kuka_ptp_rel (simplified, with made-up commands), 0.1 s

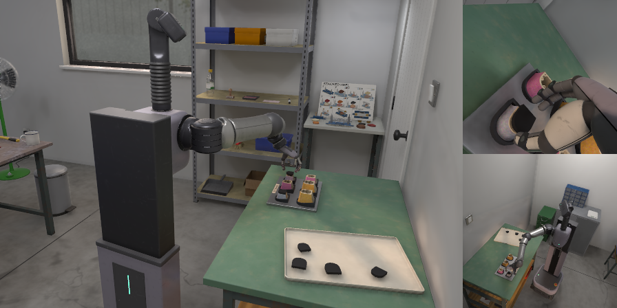R joints 92 31 63 59 70 82 -66, 614 -289 895, 0 0 -100, 16 -99 0, 42, tips 13 12 105, 20 67 106, 5 67 105, -8 34 55. Torso joints 798. Base. Camera -926 -713 1505, 86 40 -33, 43 -90 2

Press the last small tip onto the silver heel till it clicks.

PTP_REL {A1 -0.18, A2 -0.16, A3 0.00, A4 -0.33, A5 0.00, A6 -0.15, A7 -0.06}
GRIP(31.6)
SET_thumb({thumb_x -0.1, thumb_y 9.2, thumb_z 0.0})
SET_index({index_x 0.0, index_y -9.2, index_z 0.0})
SET_middle({middle_x 0.0, middle_y -9.1, middle_z 0.0})
